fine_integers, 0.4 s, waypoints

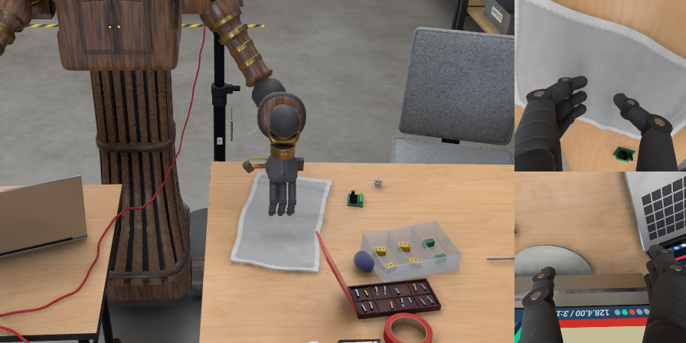R 661 -452 115, 0 0 -100, 0 100 0, 126, tips 0 -75 145, 23 74 147, 0 74 147, -23 74 147. L 535 421 67, 4 -1 -100, -100 -4 -3, 37, tips 0 28 144, 23 -26 147, 0 -27 147, -23 -27 146. Camera 1901 248 1085, -83 7 -56, 7 100 3
66083,-45206,11457,1,-31415,5,12610,0,-7529,14510,2303,7361,14675,0,7361,14675,-2303,7361,14675,53520,42140,6664,-22539,21671,-554,3725,0,2830,14450,2303,-2637,14655,0,-2665,14654,-2303,-2712,14627

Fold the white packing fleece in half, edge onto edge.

66079,-45193,11465,2,-31412,4,12610,0,-7528,14510,2303,7360,14675,0,7360,14675,-2303,7360,14675,66051,38081,7046,-19375,24185,-852,3824,0,2897,14460,2303,-2665,14664,0,-2703,14662,-2303,-2709,14634
